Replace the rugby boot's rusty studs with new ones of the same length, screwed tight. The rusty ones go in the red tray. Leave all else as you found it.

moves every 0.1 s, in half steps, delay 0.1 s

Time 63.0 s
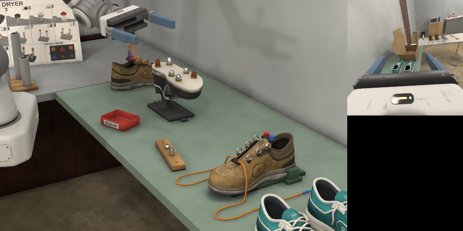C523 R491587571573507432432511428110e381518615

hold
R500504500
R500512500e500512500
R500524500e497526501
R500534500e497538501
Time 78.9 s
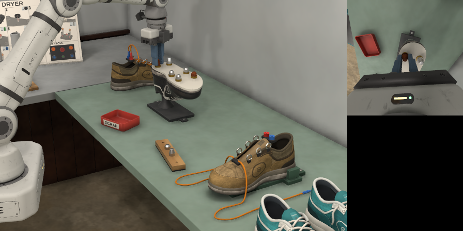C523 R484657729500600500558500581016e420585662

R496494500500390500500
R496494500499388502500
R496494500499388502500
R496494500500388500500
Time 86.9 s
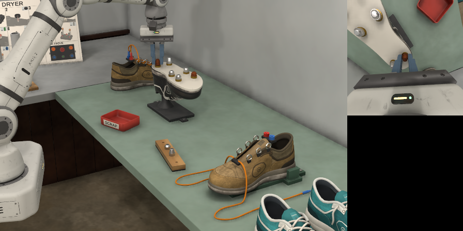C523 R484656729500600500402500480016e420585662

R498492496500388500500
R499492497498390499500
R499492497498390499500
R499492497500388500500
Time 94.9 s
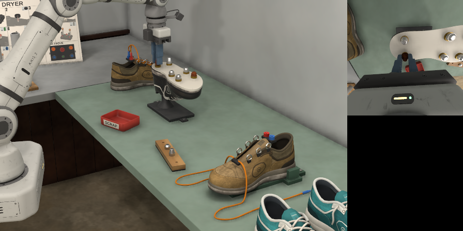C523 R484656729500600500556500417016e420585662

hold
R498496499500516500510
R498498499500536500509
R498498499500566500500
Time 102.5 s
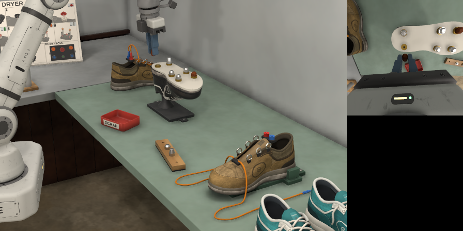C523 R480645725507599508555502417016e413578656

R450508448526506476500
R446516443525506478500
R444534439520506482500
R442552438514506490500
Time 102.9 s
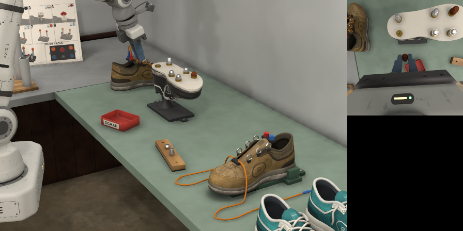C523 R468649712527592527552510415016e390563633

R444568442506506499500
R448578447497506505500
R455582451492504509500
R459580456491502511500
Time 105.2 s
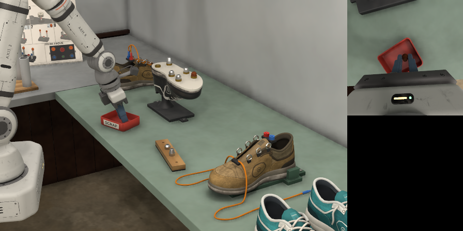C523 R457694692523595522543510410016e399566638

R500506500
hold
hold
R500500500500502500512
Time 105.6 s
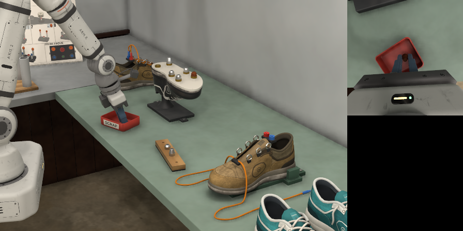C523 R457695692523595522543510410016e399567639

hold
hold
hold
R498496499
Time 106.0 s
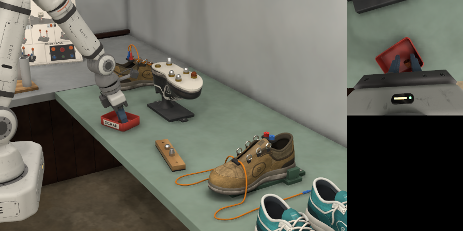C523 R457695692523595521542510410028e399567639

R498480499
R500458500
R501436498
R504420493501502498500
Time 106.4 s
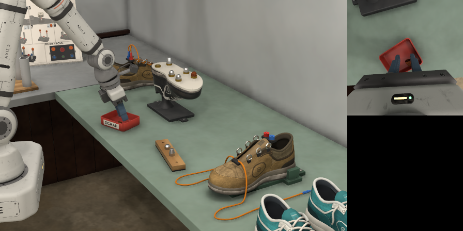C523 R457687691523595521542510410028e394564634

R518416471502508497500
R533424447502514497500
R547448428503522495500
R555472414504528493500
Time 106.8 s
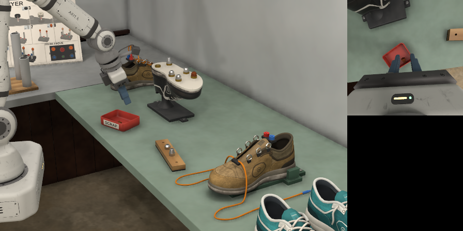C523 R462672684527594521535511407028e387562626

R559486405504530493500
R560492403504528493500
R560496403500528496500
R560498403497530501500
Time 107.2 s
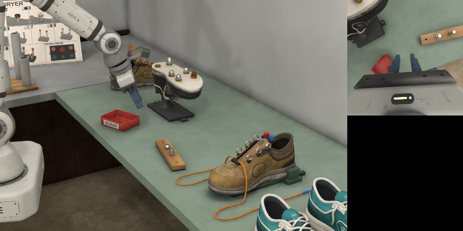C523 R474669663536592518516513402028e384561621

R560504408495528511500
R557510411492526521500
R552516419490522527500
R544518429491520530500
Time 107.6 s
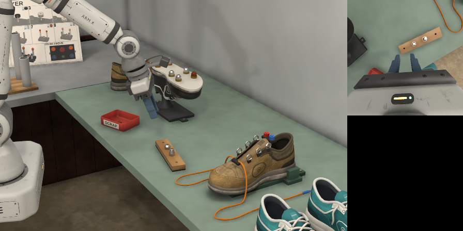C523 R488670642525596507492509401028e396563620

R540520435492518532500
R537524440493516534500
R527538456496510526500
R517548473498506515500
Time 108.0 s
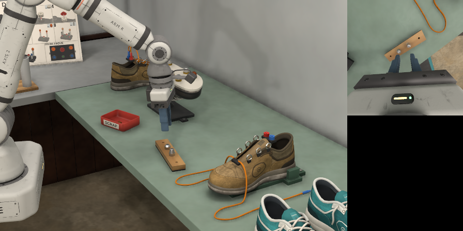C523 R496676629503600501480501402028e414569620

R507540488499504506500
R502528497499502502500
R500514500
hold
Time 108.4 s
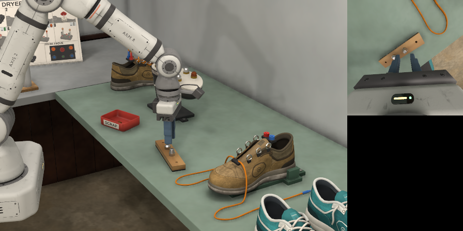C523 R496683628500600500478500402028e419572620

hold
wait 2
R503514499
R506530499
R506538499
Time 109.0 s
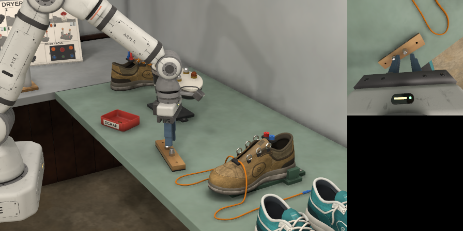C523 R497686628500600500479500402028e421573620

R503536499
R500528500
R500520500
R500512500
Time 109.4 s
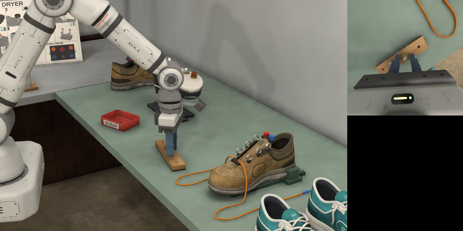C523 R498692628500600500479500402028e425575620

R500506500
R500502500
hold
hold
R500500500500500500472
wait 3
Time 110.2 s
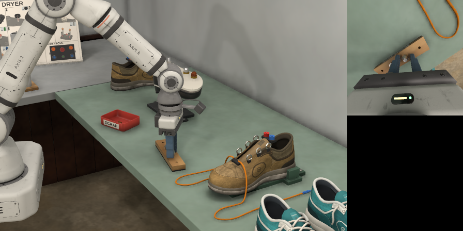C523 R498693628500600500479500402028e426575620

hold
hold
hold
hold
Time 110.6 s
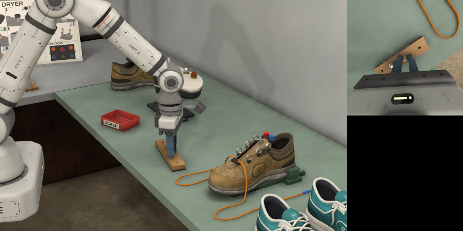C523 R498693628500600500479500402016e426575620

R500492500
R500476500
R500456500
R499440502
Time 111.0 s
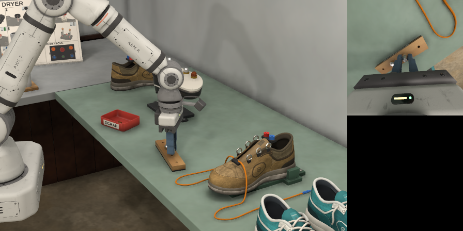C523 R498688628500600500479500402016e423574620

R499424509501498498500
R497410520500494496500
R494406536501492491500
R492412551502488485500
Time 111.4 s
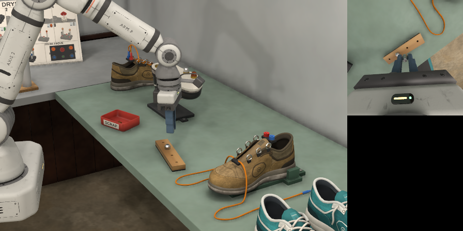C523 R497673631503600500481501402016e416570620

R492422566503484480500
R489432578504482479500
R487444589508480476500
R488454596509478475500
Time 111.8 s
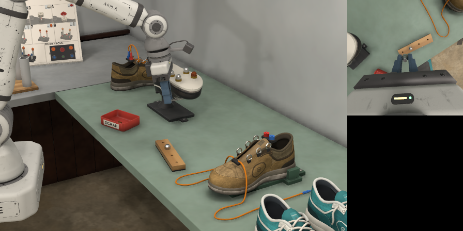C523 R495655649520598505496506400016e399564622

R487460598509478477500
R486466602508478484500
R486470602506476487500
R488474603503476492500
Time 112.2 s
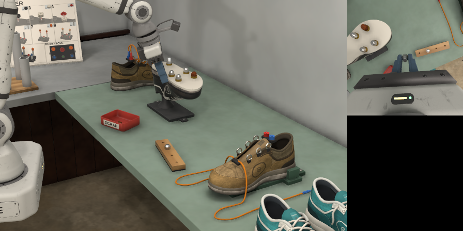C523 R492647670531594514514510401016e393563625

R485478604501476498500
R485484604498476503500
R486488602494476510500
R486492602491476515500
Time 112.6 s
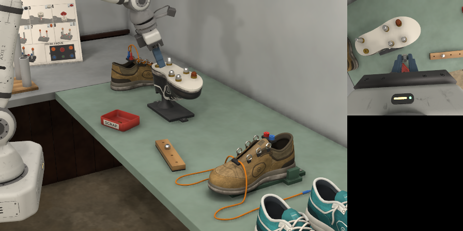C523 R489643693526595517531508405016e398565632

R488496603487476518500
R486498602484476518500
R488500599483478520500
R489500594483480520500
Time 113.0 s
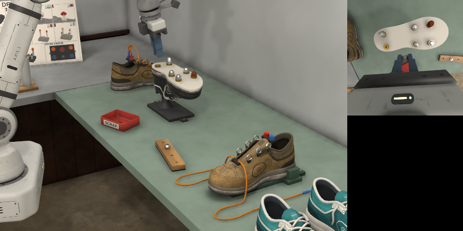C523 R486643715510599509547503412016e410573648

R490508581485484517500
R492522559490488513500
R496528533493492507500
R499526513
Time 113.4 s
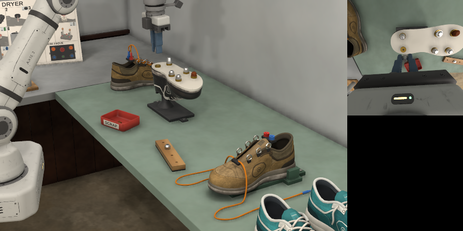C523 R484647728500600500555500417016e419584661

R500518504
hold
hold
hold
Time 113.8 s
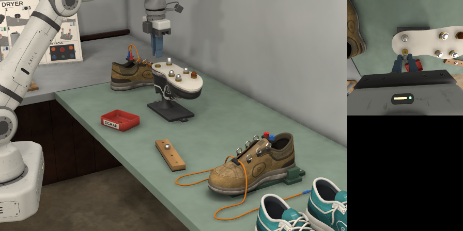C523 R484649729500600500555500417016e419585662

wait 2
R500514500
R500528500
R500530500
R501522498
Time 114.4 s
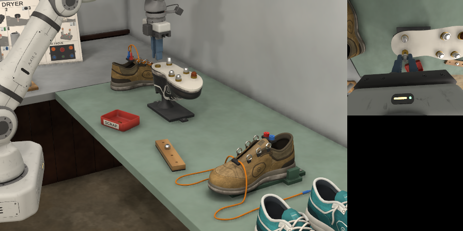C523 R484653729500600500555500417016e420585662

R500514500
R500510500
hold
hold
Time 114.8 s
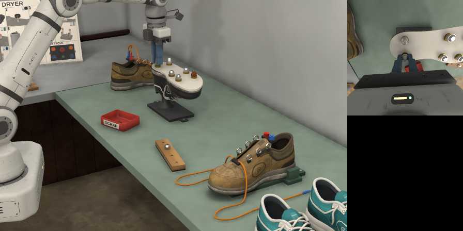C523 R484656729500600500555500417016e420585662

R500500500500516500500
R500500500500538500500
R500500500500568500500
R500500500500594500500
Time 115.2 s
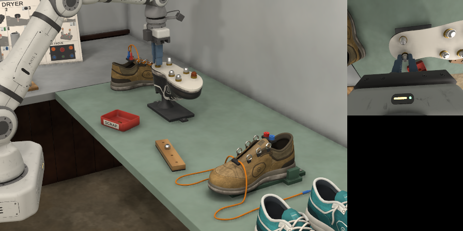C523 R484656729500600500538500407016e420585662

R500500500500608500500
R501500498500612500500
R501500498500612500500
R501500498501610498500
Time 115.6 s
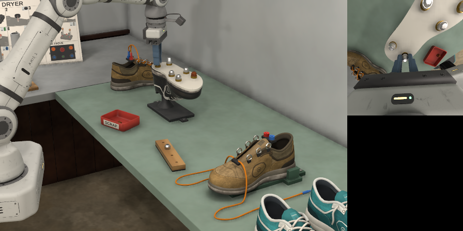C523 R484656729500600500459500409016e420585663

R499500497501610498500
R499500497500612500500
R499500497500612500500
R499500497500610500500
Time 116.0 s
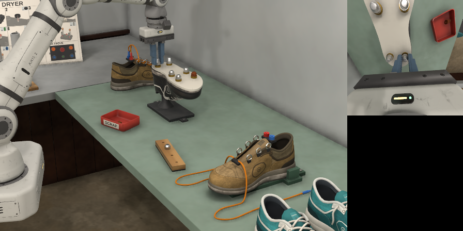C523 R484656729500600500405500469016e420585662

R499500497500610500500
R499500497500612500500
R499500497500612500500
R499500497500610500500
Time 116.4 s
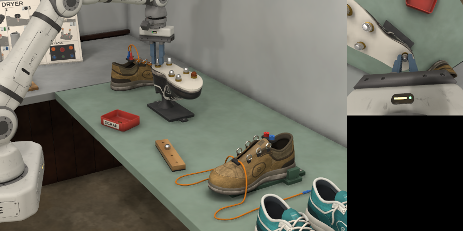C523 R484656729500600500413500549016e420585662

R499500497500610500500
R498500499500612500500
R498500499500612500500
R498500499501610498500
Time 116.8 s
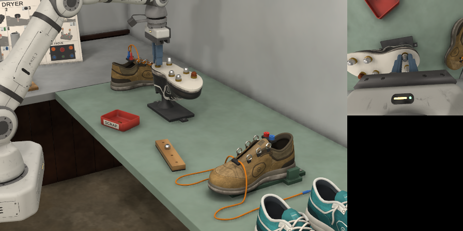C523 R484656729500600500478500597016e420585663

R498500499501610498500
R498500499502612501500
R498500499502612501500
R498500499500610500500
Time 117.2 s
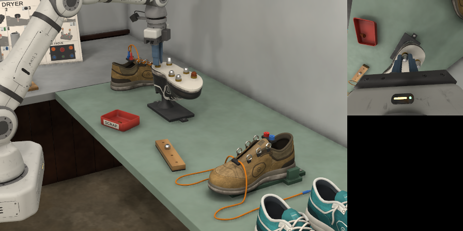C523 R484656729500600500557500582016e420585662

R498500499500610500500
R498502499500612500500
R498502499500612500500
R498502499501610498500
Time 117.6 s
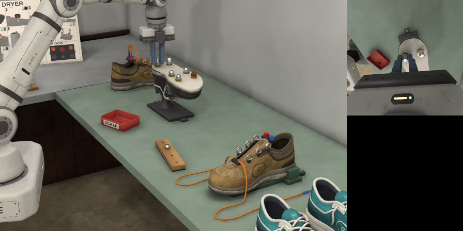C523 R484656729500600500599500513016e420585662

R498502499500600500500
R500502500500584500500
R500500500500550500500
R500500500500518500500
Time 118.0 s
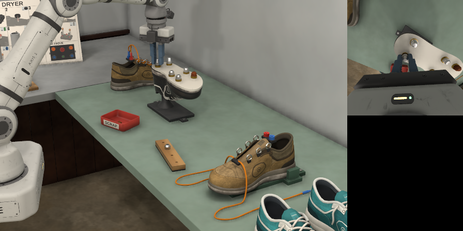C523 R484656729500600500585500448016e420585662

hold
hold
R498500499500484500510
R498498499500462500509
